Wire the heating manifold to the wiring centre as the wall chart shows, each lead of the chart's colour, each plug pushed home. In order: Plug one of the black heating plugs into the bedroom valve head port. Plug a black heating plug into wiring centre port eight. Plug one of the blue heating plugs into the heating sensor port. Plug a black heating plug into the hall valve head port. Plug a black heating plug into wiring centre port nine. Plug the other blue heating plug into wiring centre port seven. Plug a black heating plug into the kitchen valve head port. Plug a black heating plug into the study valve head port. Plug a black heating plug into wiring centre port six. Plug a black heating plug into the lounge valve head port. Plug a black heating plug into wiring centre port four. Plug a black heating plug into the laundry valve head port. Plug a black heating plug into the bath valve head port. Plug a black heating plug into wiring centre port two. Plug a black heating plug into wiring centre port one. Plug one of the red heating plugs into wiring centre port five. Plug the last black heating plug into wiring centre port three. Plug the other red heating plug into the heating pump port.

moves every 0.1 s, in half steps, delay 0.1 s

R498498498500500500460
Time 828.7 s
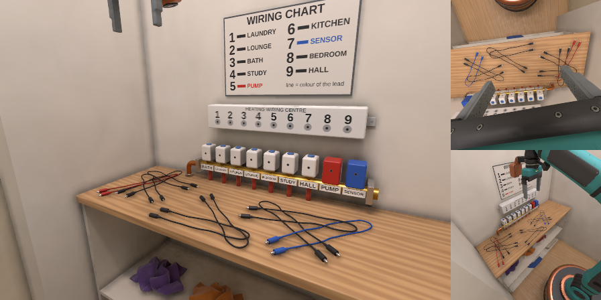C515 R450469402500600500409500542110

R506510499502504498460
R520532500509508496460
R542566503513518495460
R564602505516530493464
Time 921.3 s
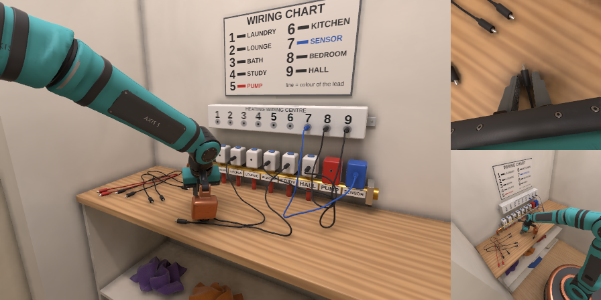C515 R477592438490588546598500521022

hold
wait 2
R498494498
R494478489
R487454475
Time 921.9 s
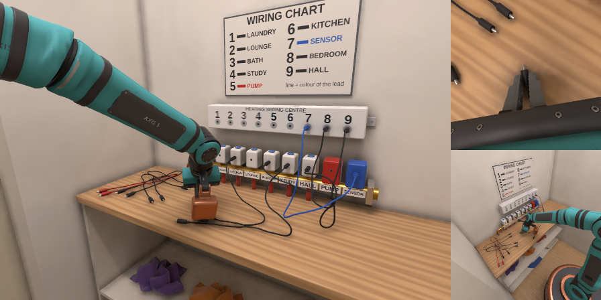C515 R477592438490588546598500521011

R475420452502504498500
R469390432503506496500
R482364429503510496500
R507346438501512496500
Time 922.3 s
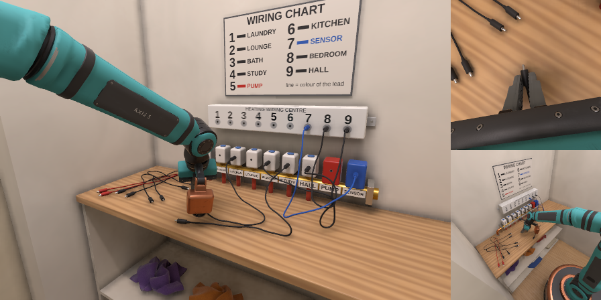C515 R475584433491588547598500519011

R543342460500516498500
R576344479500520500500
R604356491500526500500
R625366497500534500500
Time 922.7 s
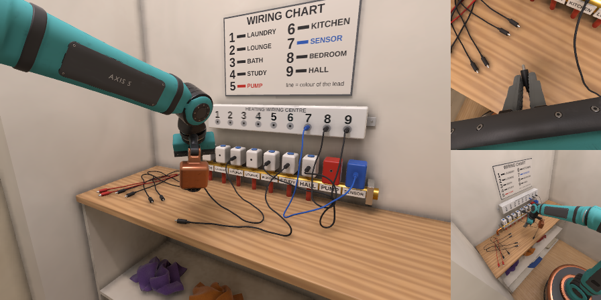C515 R478561425496588548599498512011

R641382498500540500500
R653396499500546500500
R664410499500550502500
R670422498500552500500
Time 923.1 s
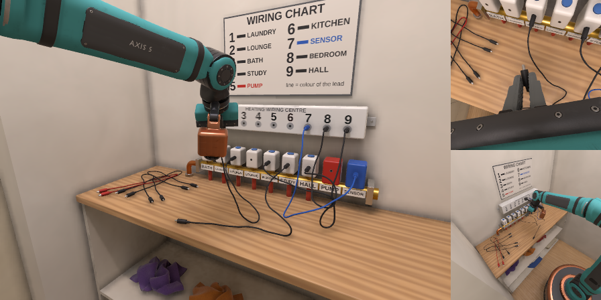C515 R495544425503588547600499496011

R673438501500554500500
R675454505500554500500
R662474517500550500500
R643494529500542500500
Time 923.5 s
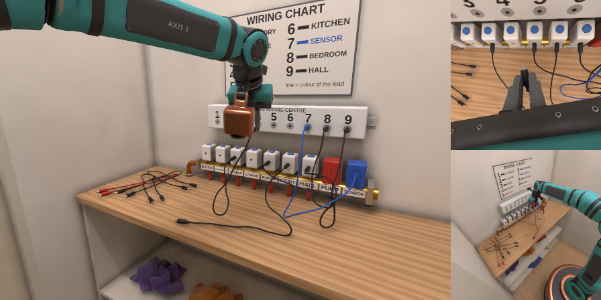C515 R523532425515588544594500467011

R608508539500528498500
R575514542500516498500
R541510531
hold
